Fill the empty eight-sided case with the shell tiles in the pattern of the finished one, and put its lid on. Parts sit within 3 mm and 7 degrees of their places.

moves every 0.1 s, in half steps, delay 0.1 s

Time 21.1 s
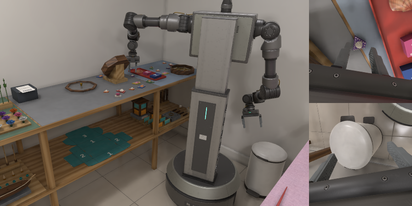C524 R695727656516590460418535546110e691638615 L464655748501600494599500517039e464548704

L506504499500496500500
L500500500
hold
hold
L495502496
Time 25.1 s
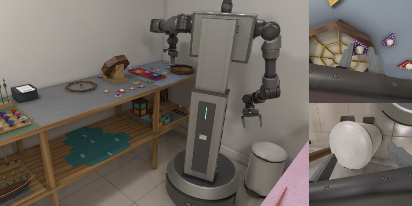C524 R695727656516590460418535546110e691638615 L556649796505600502460500591030e512561754

L609506457502446499500e555504524
L590508460499454498500e550504520
L566504470499466498500e537502513
L542502476499478498500e527494510
L519500489500490500500e516488507
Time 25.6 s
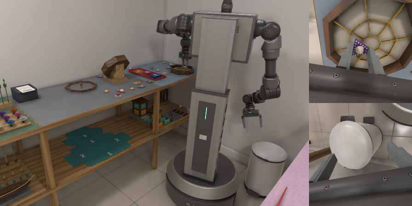C524 R695727656516590460418535546110e691638615 L577651787504600505429500571030e523562759

L505500497500496500500
hold
hold
L498510497
L496520493497500499500
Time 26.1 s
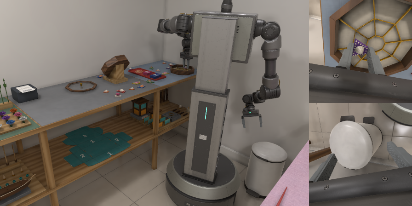C524 R695727656516590460418535546110e691638615 L578651786504600505428500569030e524561759

L496526493
L497524499
L500518500
L500512500
L500506500
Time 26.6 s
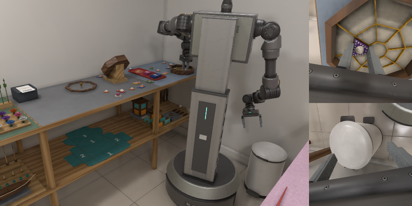C524 R695727656516590460418535546110e691638615 L577657785504600503428501569030e524564759

hold
hold
L500500500500500500505
hold
hold
hold
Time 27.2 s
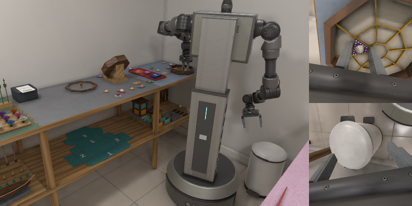C524 R695727656516590460418535546110e691638615 L577657786504600503428501569035e525565759

hold
L500498500
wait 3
L500472500
L497446502500500500504
L483454514500498500500
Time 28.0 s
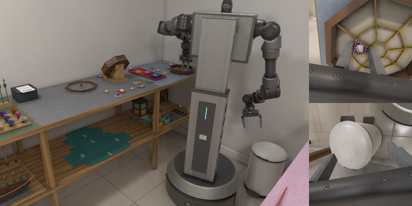C524 R695727656516590460418535546110e691638615 L577652786505600504428501569035e523562759

L466482529500496500500
L441498550499494503500
L419502569498490504500
L407504580496488505500
L403506585496488505500
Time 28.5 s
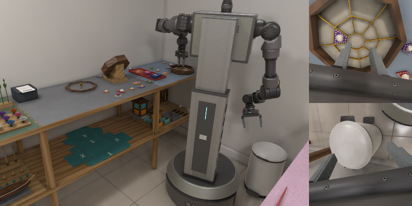C524 R695727656516590460418535546110e691638615 L563650798503600502424501565039e520559758

L411508578498490504500e526494509
L425508566499490503500e536498514
L443504549499492503500
L463502532
L482500517
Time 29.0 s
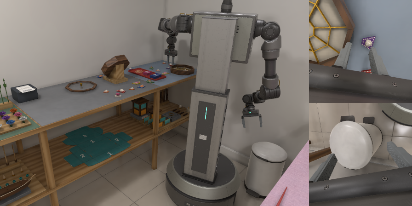C524 R695727656516590460418535546110e691639615 L542651815500600500419501558039e529560761

hold
hold
hold
L500524500
L499546498
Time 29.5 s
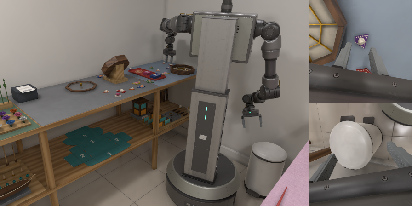C524 R695727656516590460418535546110e691639615 L541651816500600500419500558039e530561761

L499550498
L500540500500498500497
L500526500
L499512498
L499504498500500500497
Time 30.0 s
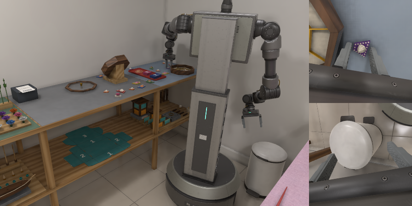C524 R695727656516590460418535546110e691639615 L541662816500600500418500557036e535567761

hold
L500500500500500500497
hold
L500498500500500500497
hold
L500500500500500500497
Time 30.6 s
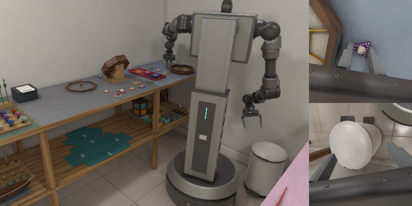C524 R695727656516590460418535546110e691639615 L541662816500600500418500557030e535567761

L500500500500500500497
L502500499500500500497
L502500499500500500497
L500494500500500500497
L500464500
L500434500
L499428498
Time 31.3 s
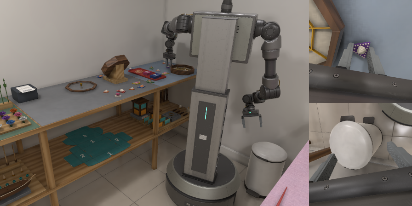C524 R695727656516590460418535546110e691639615 L541655816500600500418500557030e531563761

L502440496
L516466488500502500500
L531490478500506500500
L552508461500510500500
L569512447500514500500e486500496
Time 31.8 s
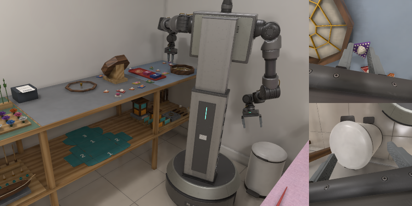C524 R695727656516590460418535546110e691639615 L548648811500600500420500561030e524558760

L571514443500516500500
L568512450499514498500
L550510462499510498500
L535504476500508500500
L517502486
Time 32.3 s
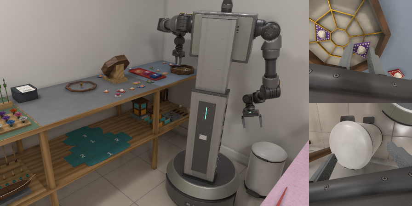C524 R695727656516590460418535546110e691638616 L563650800500600501428499569030e524559759

hold
hold
L498500501499500498500
hold
hold
